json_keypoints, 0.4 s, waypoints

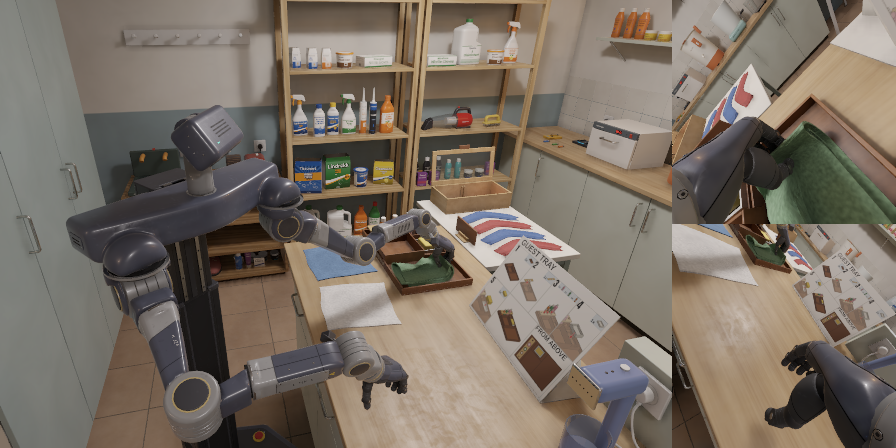R 506 82 114, 0 0 -100, 12 99 0, 68, tips 15 5 124, 21 88 125, 4 88 125, -13 88 122, -27 87 110. L 323 819 41, -8 6 -100, -67 -74 1, 5, tips 17 -42 122, 22 -63 127, 4 -61 123, -12 -60 121, -29 -105 101. Base. Camera 872 -571 927, -54 71 -45, 79 61 1
{"right": {"points": [506.0, 82.6, 234.2, 500.5, 38.9, 114.3, 511.3, 126.0, 114.2], "thumb": [15.0, 5.5, 124.3], "index": [20.8, 88.3, 125.3], "middle": [3.8, 88.2, 125.4], "ring": [-12.8, 88.3, 121.5], "little": [-26.9, 87.4, 109.6]}, "left": {"points": [332.3, 812.4, 160.1, 314.4, 809.8, 40.8, 331.4, 828.6, 40.5], "thumb": [17.4, -41.6, 121.5], "index": [22.4, -62.6, 127.5], "middle": [3.9, -61.3, 123.4], "ring": [-12.3, -59.8, 121.5], "little": [-28.6, -105.0, 101.0]}, "base": [0.0, 0.0, 0.000]}

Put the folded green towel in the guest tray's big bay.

{"right": {"points": [506.2, 82.9, 234.0, 500.6, 39.0, 114.1, 511.5, 126.5, 113.9], "thumb": [15.0, 5.2, 124.3], "index": [20.7, 88.5, 125.2], "middle": [3.9, 88.4, 125.4], "ring": [-12.7, 88.2, 121.5], "little": [-27.6, 90.3, 108.8]}, "left": {"points": [333.6, 813.6, 153.0, 317.4, 812.2, 33.7, 330.7, 827.0, 33.4], "thumb": [20.4, -71.5, 104.7], "index": [19.1, -33.1, 114.6], "middle": [4.6, -55.1, 120.5], "ring": [-11.5, -55.3, 119.6], "little": [-28.4, -104.6, 101.6]}}
